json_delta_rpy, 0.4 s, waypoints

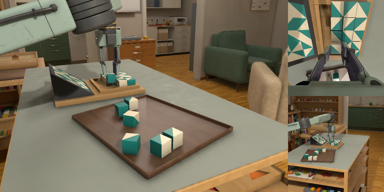R 700 279 86, 0 0 -100, 100 0 0, 31. Base. Camera 472 -538 272, 38 86 -33, 91 -41 -2

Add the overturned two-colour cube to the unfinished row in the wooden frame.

{"arm": {"position": {"x": 2.1, "y": 3.1, "z": -14.5}, "rotation": {"roll": 0.2, "pitch": -0.1, "yaw": -0.2}, "grip": 0.23}, "base": {"forward": -0.2, "left": 0.0, "turn_left": 0.0}}
